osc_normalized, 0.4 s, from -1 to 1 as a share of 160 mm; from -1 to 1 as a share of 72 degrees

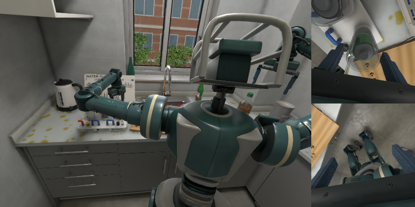R 281 -249 460, 0 0 -100, -48 -88 0, 110. L 373 543 168, 1 0 -100, 89 -46 0, 73. Base. Camera -428 116 686, 85 17 -50, 24 -97 7

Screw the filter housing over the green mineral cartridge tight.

[0.000, 0.000, 0.000, 0.000, 0.000, 0.000, -1.00, 0.000, 0.000, 0.000, 0.002, 0.002, 0.223, -0.32, 0.000, 0.000, 0.000]
